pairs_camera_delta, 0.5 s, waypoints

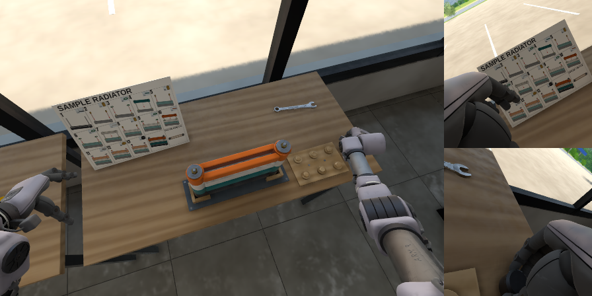R 549 -18 957, 0 43 90, 47 -80 38, 26, tips 15 25 124, 22 66 125, 5 67 125, -11 40 63, -27 38 56. L -382 123 538, 19 37 91, 30 86 -42, 96, tips 15 12 123, 26 -105 124, 5 -106 125, -16 -106 122, -40 -102 103. Base. Head -17 64. Camera 874, 0 -44 -90

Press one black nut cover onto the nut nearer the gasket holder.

R: position x=-33 y=-18 z=-69 rotation rx=-0.1 ry=-1.3 rz=-3.2 grip=-15 thumb thumb_x=+2 thumb_y=+19 thumb_z=-5 index index_x=-1 index_y=-9 index_z=-2 middle middle_x=+0 middle_y=-9 middle_z=-3 ring ring_x=+0 ring_y=+1 ring_z=-6 little little_x=+0 little_y=+0 little_z=-3 | L: position x=+0 y=+0 z=+0 | base forward=+0 left=+0 turn_left=+0.0 | head pan=+0.1 tilt=+0.0
